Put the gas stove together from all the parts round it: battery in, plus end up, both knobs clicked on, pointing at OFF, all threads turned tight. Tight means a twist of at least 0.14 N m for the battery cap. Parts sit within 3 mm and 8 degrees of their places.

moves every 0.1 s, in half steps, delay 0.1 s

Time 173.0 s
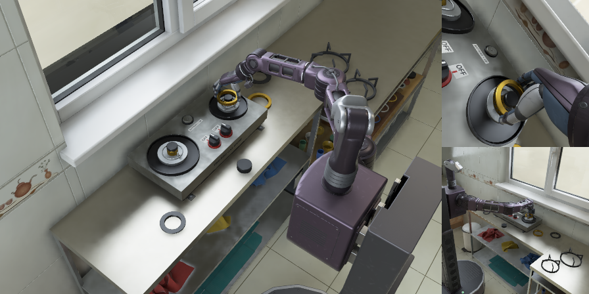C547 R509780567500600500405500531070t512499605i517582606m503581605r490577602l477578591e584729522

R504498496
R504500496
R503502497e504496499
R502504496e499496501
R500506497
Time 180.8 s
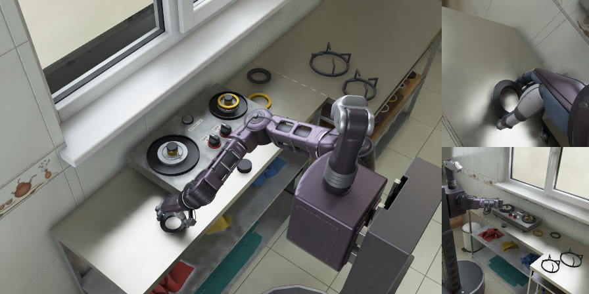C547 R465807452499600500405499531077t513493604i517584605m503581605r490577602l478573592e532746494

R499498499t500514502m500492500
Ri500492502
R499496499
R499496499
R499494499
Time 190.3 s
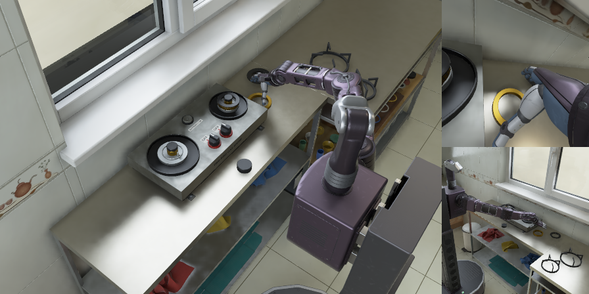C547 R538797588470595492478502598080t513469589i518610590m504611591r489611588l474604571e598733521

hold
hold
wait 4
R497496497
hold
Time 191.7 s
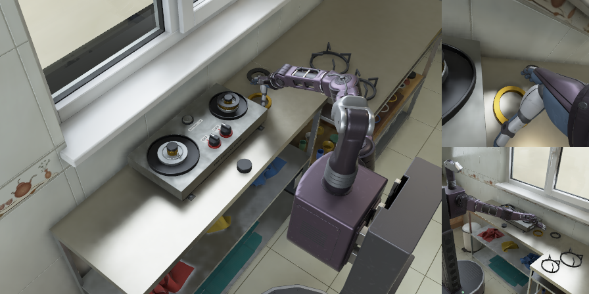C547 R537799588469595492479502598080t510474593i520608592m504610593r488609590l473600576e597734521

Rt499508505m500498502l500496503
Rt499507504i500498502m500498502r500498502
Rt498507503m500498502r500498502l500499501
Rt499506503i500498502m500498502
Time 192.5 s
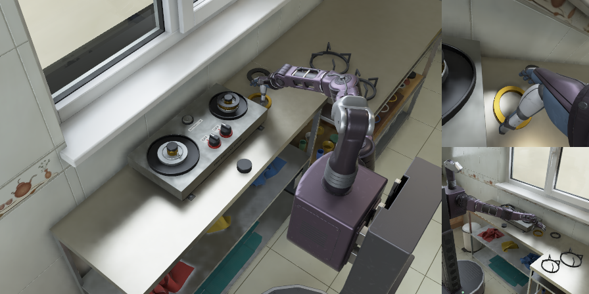C547 R537799588469595492479502598080t507489602i520605595m504606597r487605593l473595581e597734521

Rm500498502r500498502
R502502496i500503498m500501503r500503500l500499500
R502510496501500501500r500504499
R503518497i500503498m500503501l501500501e494506500
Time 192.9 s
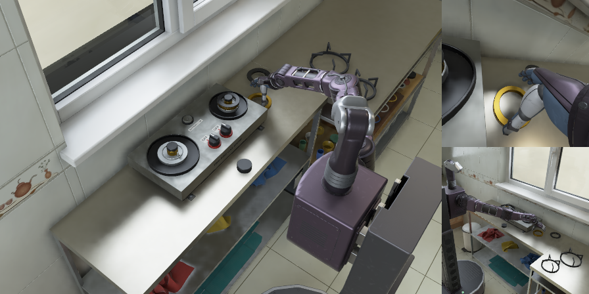C547 R537799588469595492479502598080t501490601i520605595m504605600r487606595l473594581e597734521

R500522497m500505499r500502499e489506499
R500522497i500501500
R500522497
R500518497
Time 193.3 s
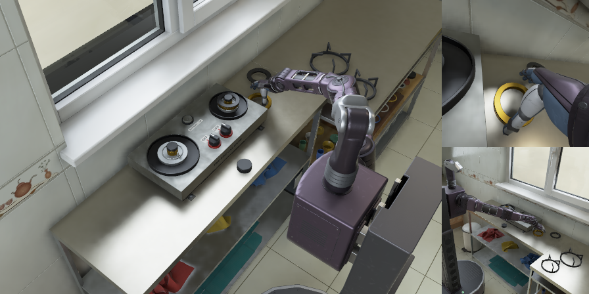C547 R538803588469595492479501598080t501490601i520608594m503610600r487608594l474594582e596735520

R500514497
hold
R500502497
hold
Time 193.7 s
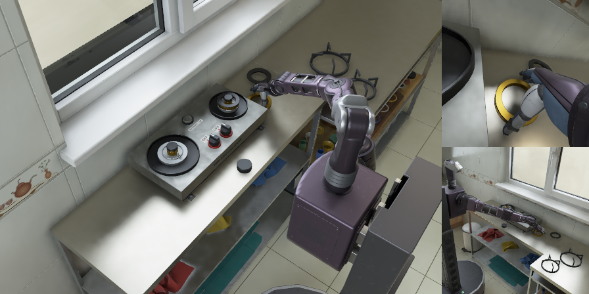C547 R538806588469595492479501598080t501490601i520608594m503610599r487609594l474593582e594737520

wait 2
Rt503515503m500487505r502487507
Rt504521504
hold
Rt497514500m500493502r501493503
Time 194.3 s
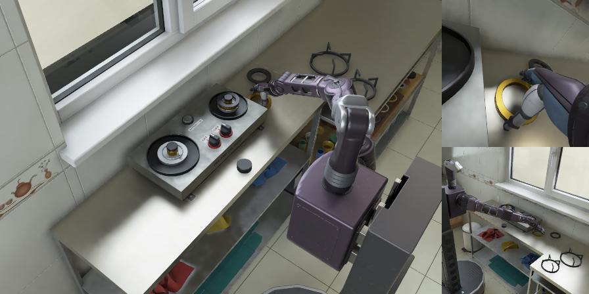C547 R538806588469595492479501598080t504498603i520608594m503602603r488601598l474593582e594737520

Rm500488502r501489504
Rm500485503
Rt499513501m500483504
Rt502516502m500481504r500493503
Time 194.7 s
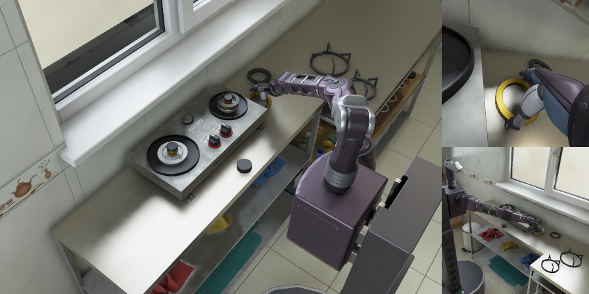C547 R538807588469595492479501598080t500496602i520608594m504599603r489598599l474593582e594737520

Rm499480504r500494502
hold
hold
R499496496
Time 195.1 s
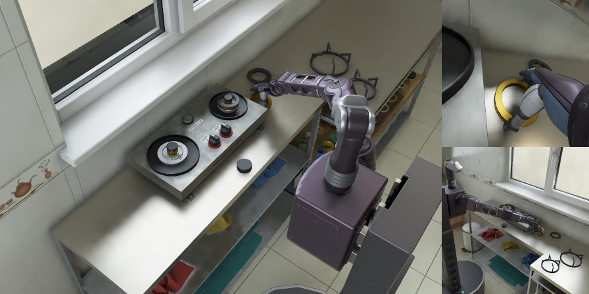C547 R538806588469595493479501598080t502494602i520608594m503597604r488596599l474593582e594737520

R499494496
R499492496
R502490496
R502486496
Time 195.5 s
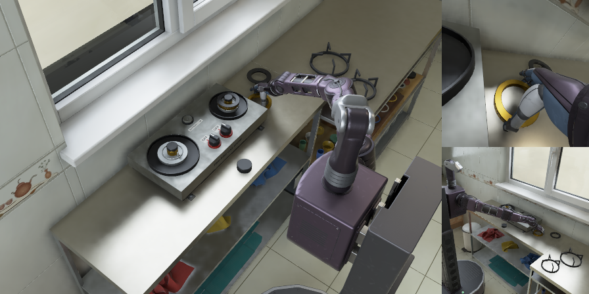C547 R538806588469595492479501598080t503494602i520608594m502596604r488596600l474593582e595737520

R500486497
R499488496
hold
hold
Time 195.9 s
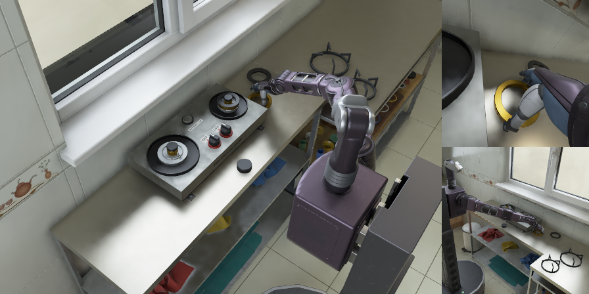C547 R537804588469595492479501598080t503494602i520608594m502596604r488596600l474593582e595736520

hold
hold
R500476497
R500454497
R497424494501498499500m502501500
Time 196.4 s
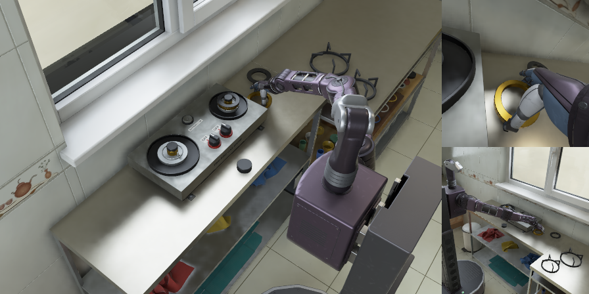C547 R538802588469595492479501598080t502494602i520608594m502596604r488596600l474593582e596735520

R492404488501496499500
R489392485500496500500m503501500
R488392481500494500500t499515502m503496501r501492503
R487394480t499513501m503492502r501490504
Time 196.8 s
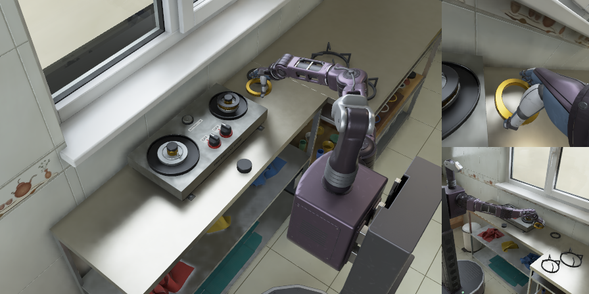C547 R536782586470595492476501597080t503498603i520608594m504601603r488599598l474593582e602727520

R483394478500494500500m502488502
R480394475500494500500
R476396470500494500500e499460499
R473400468500494500500m498498501
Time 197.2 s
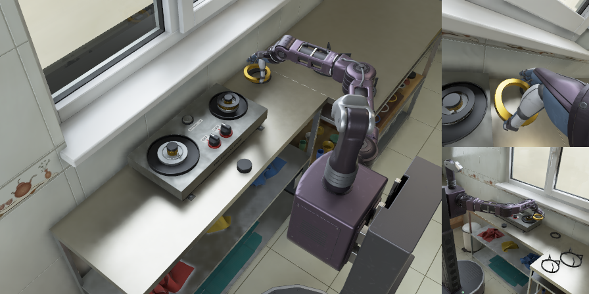C547 R532762582470595490473501596080t503495602i520608594m505598603r489597599l474593582e604720520

R466402463500494500500m496497502
R461412454500492500500m496495503
R455420447500492500500m497492504
R446432438500494500500m499490503
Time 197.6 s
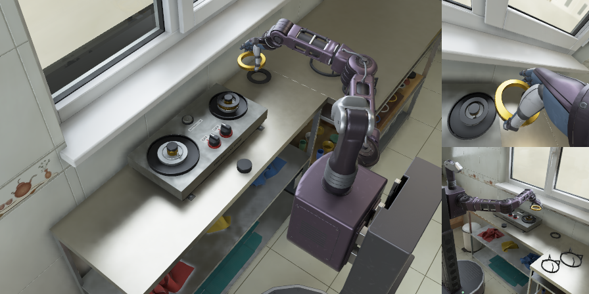C547 R525744574470595489468501595080t503496602i520608594m501599604r488597599l474593582e602714520

R440444430500494500500m502488502r502492503
R436460423500494500500
R433472420500492500500
R432482419500492500500e463478501
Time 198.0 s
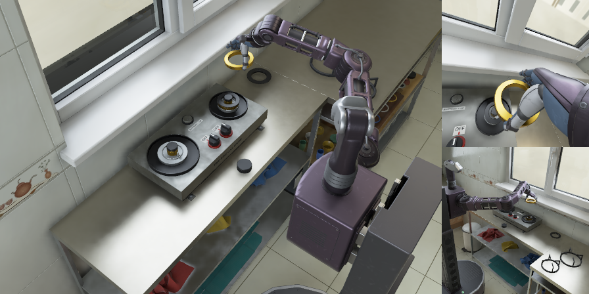C547 R512735560471595488464501593080t503495602i520608594m503597604r489596600l474593582e596710520

R432488419500492500500
R432494416500492500500
R433498417499494499500
R433498417500494500500e448484496
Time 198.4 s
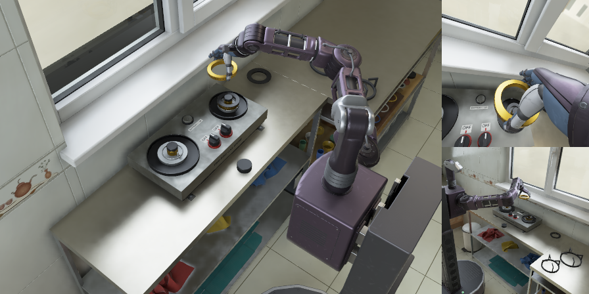C547 R498734544472595486460501592080t502494602i520608594m503597604r489596600l474593582e587707520

R434498415500494500500e448472490
R434502415500492500500e445470487
R435508416500492500500e440480487
R436518417500494500500e437492487
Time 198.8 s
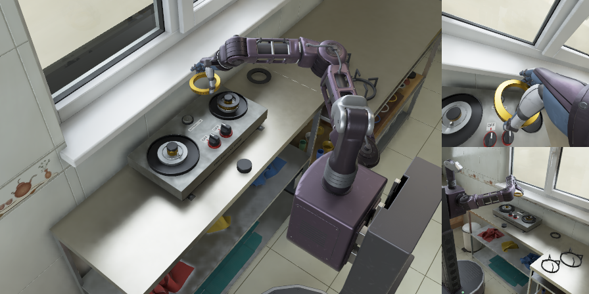C547 R485735528473595485455501590080t502494602i520608594m503597604r489596600l474593582e575702518

R437528422500494500500e437504487
R439542426500494500500e436510485
R444552435500494500500e441516486
R449568444500494500500e444526486
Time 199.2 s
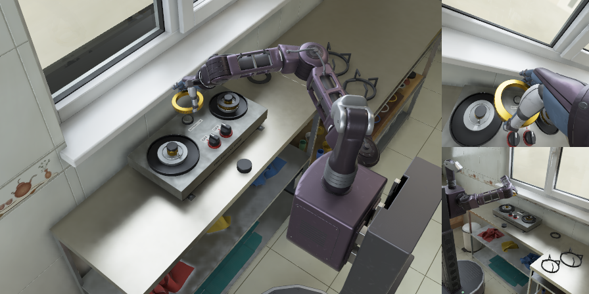C547 R472744513474595484452502588080t502494602i520608594m503597604r489596600l474593582e562703515

R454578452500494500500e448536487
R461588463501494501500e455542489
R469590472501496501500e462548491
R476594479500496500500e469560493
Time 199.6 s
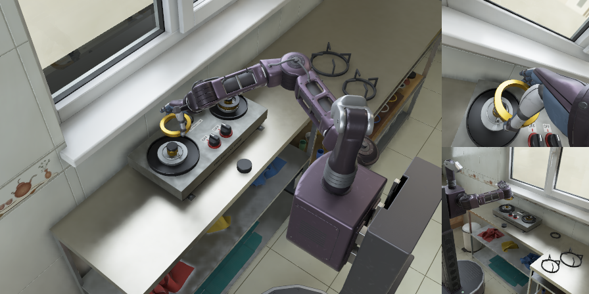C547 R464761506474595483449501586080t502494602i520608594m503597604r489596600l474593582e553712513

R481590485500496500500
R489576491
R497556494
R502530496
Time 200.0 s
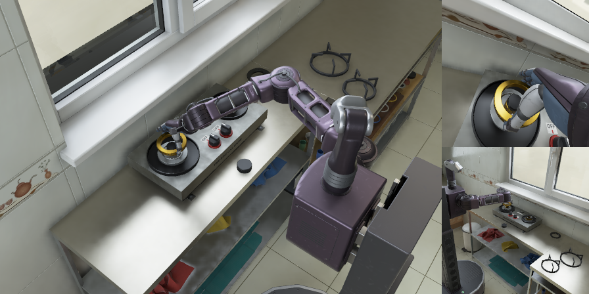C547 R461777504475595482447502585080t502494602i520608594m503597604r489596600l474593582e549722512

hold
hold
hold
R500498500501500504500
R500500500499500511500
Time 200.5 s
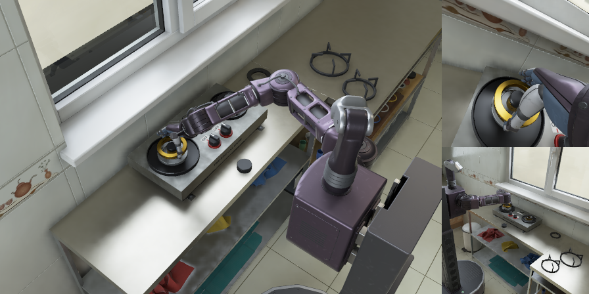C547 R461779504474595482447501585080t502494602i520608594m503597604r489596600l474593582e549723512

R500502500499500511500
R501502499
R500504497500500503500
R502506496
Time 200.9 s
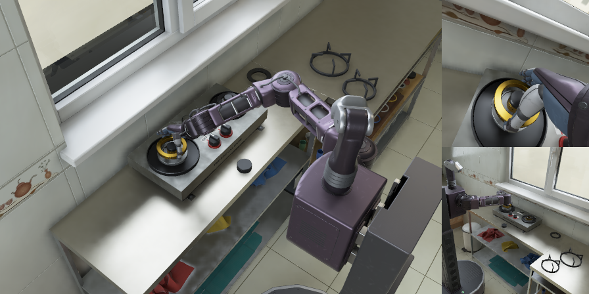C547 R461780504468593482447499585080t502494602i520608594m503597604r489596600l474593582e551725513

R500508497
R500508497
R500508497
R502508496
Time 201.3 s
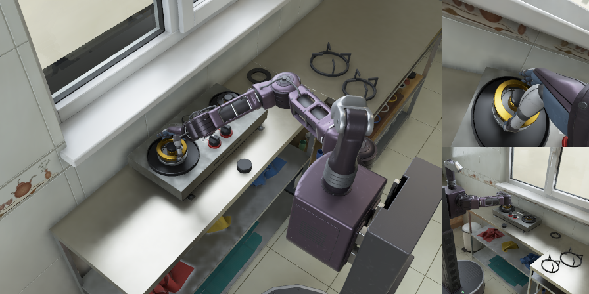C547 R461782504468593482447499585080t502494602i520608594m503597604r489596600l474593582e551726513

R501508499
R501508499
R500506497
R500502497
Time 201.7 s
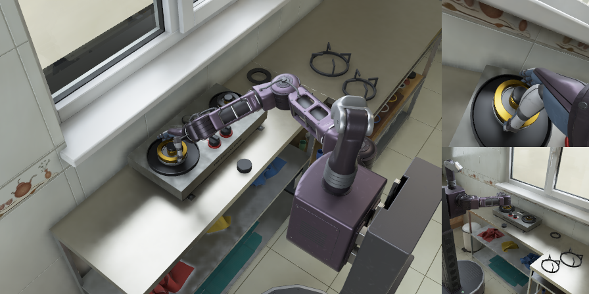C547 R461784504468593482447498585080t502494602i520608594m503597604r489596600l474593582e551728513

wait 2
Rt500497500m500513495r498513493
Rt501498501m500518492r497518489
Rm500520490r496518488
Rt501499500m500510495r499508494
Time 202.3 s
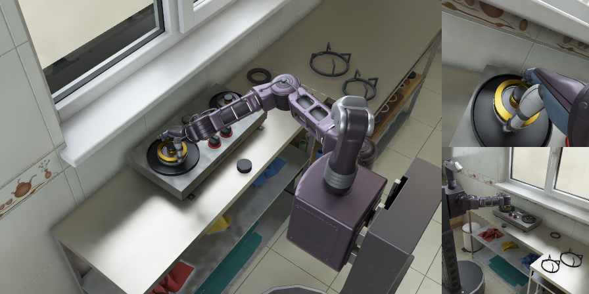C547 R461784504468593482447498585080t503492602i520608594m503610599r487609593l474593582e551728513

R500500497m500499501r501499501
Rm500494504r502495504
Rm500494504r501495504
hold
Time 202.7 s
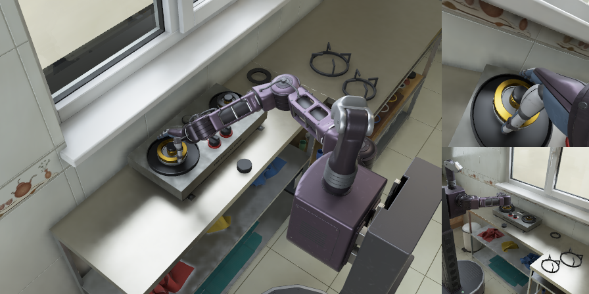C547 R461784504468593482447499585080t503490602i520608594m503612599r487610592l474593582e551728513

hold
hold
hold
R500474497e501478501
R503450500
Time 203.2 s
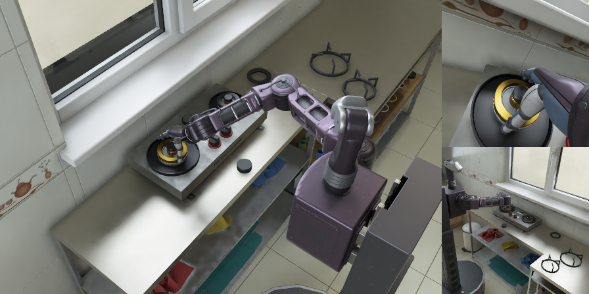C547 R461783504468593482447499585080t503491602i520608594m503610600r487609593l474593582e551727513

R521434511501504499500
R541436525501508499500
R570450545500512497500m500501499
R589470557499514499500e585478531
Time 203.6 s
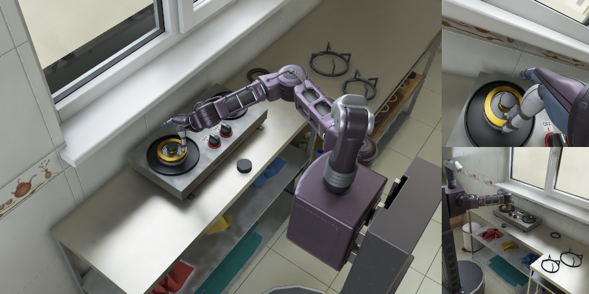C547 R468771509468593484451499587080t503491602i520608594m503610600r487609593l474593582e558720516

R602484565499516499500e600486531
R602492565500516497500e599494523
R604496568500518497500e602500518
R601500567500518497500e599502511
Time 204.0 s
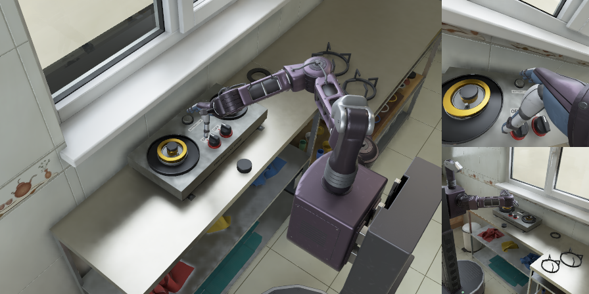C547 R486769521467594487460499592080t503491602i520608594m503611599r487609593l474593582e573718521

R595500563500516497500e596500505
R584500554500512497500
R564498541
R547498528500504500500
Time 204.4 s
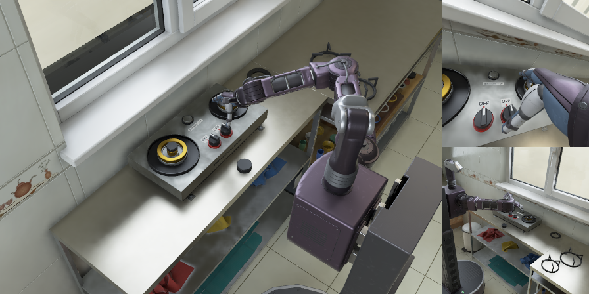C547 R506769534467594490470500595080t503491602i520608594m503611599r487609593l474593582e595719521

R523498514
R508500503
hold
hold
hold
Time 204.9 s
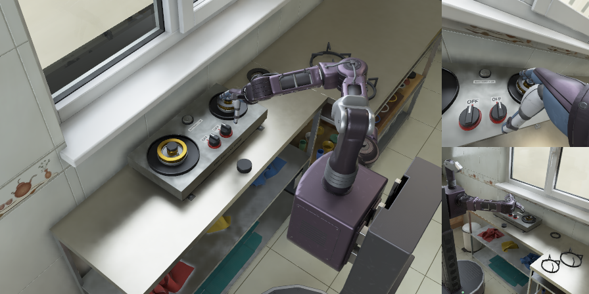C547 R509769536467594490471500596080t503491602i520608594m503611599r487609593l474593582e598719521

hold
hold
R500500500
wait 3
B500499500
B504493500
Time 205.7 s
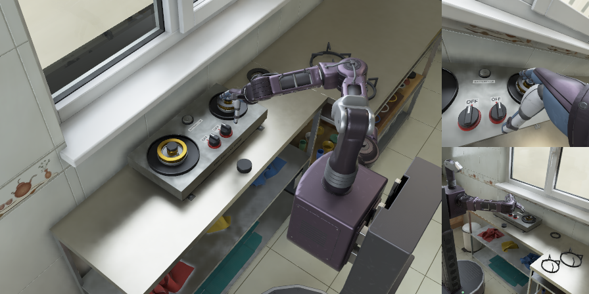C547 R509769537467594490471500596080t503491602i520608594m503611599r487609593l474593582e598719521

B510481500
B517467500
R501504507499500499500 B522456500
B526448501
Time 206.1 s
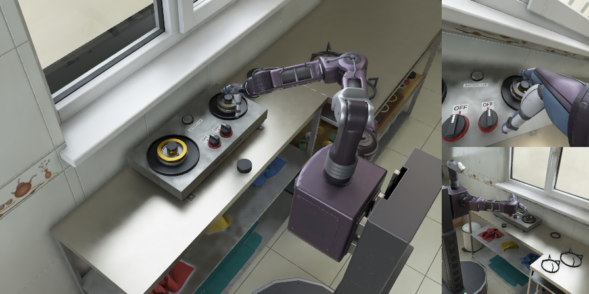C547 R512769549467594490471500596080t503491602i520608594m503611599r487609593l474593582e601719534

B526447501
B525450500
B522457500
B517467500
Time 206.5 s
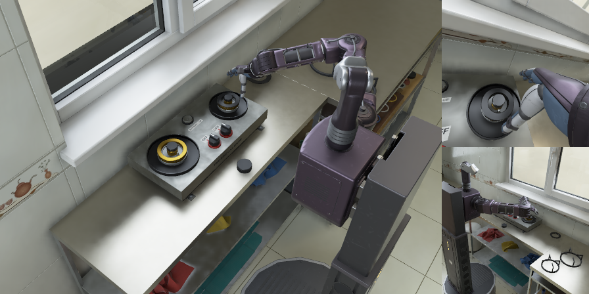C547 R516770572468594490470500596080t503491602i520608594m503611599r487609593l474593582e605719557

R497498494 B509481500
hold
hold
hold
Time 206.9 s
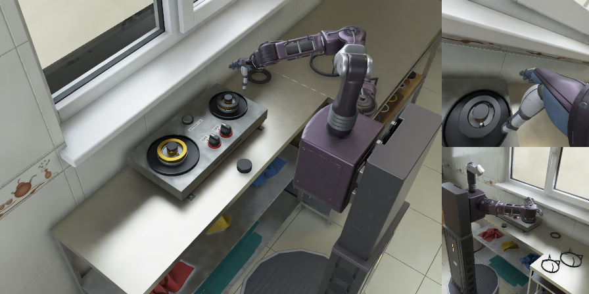C547 R517770578468594490470500596080t503491602i520608594m503611599r487609593l474593582e606719562

hold
hold
hold
hold
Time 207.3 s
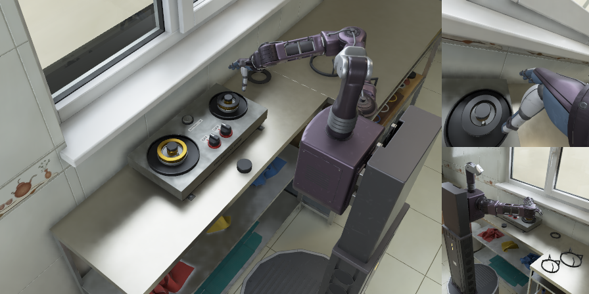C547 R517770577468594490470500596080t503491602i520608594m503611599r487609593l474593582e606719562

hold
R510510523500502500500
R523522552500506500500
R538536584500510500500
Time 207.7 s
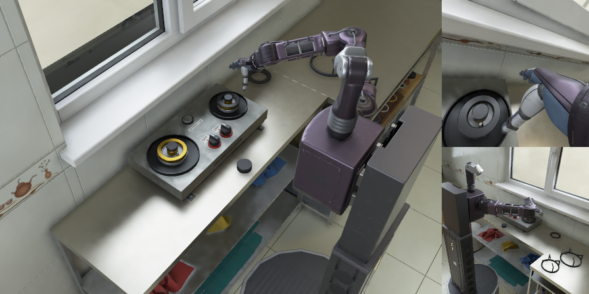C547 R519772582468594490472500596080t503491602i520608594m503611599r487609593l474593582e608720562

R544542603501514499500
R551548616500518497500
R552550620500520497500e494512503
R551550619500520497500e483514502
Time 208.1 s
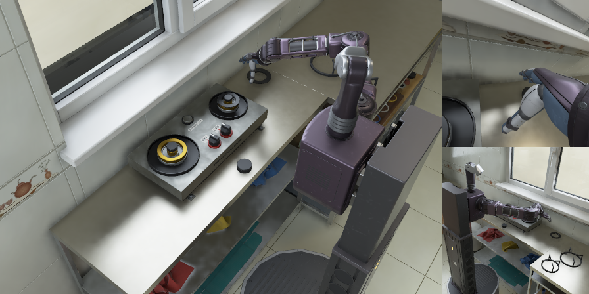C547 R529781604468594493482501598080t503491602i520608594m503611599r487609593l474593582e610724561

R549550617501518499500e470518506
R546560604501516499500e463528504
R537566585501514499500e455536503
R523566552501510499500e456534502
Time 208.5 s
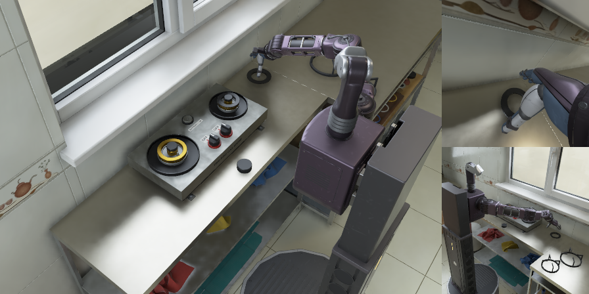C547 R538793625468595496493502600080t503491602i520608594m503611599r487609593l474593582e603728562

R510556523500506500500
R501532504501504501500
hold
hold
